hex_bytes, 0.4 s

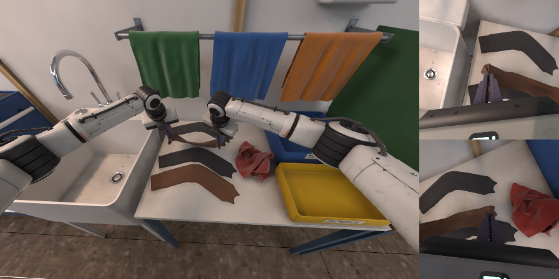R 51 465 457, 8 94 33, 84 12 -54, 4. L -190 465 497, 2 94 34, 95 -12 27, 6. Base. Head 0 45. Camera 1360, 0 71 71, 100 0 0

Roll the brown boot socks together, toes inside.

64E8F170389878183EF6962775D7097737767D6F48800800800800800
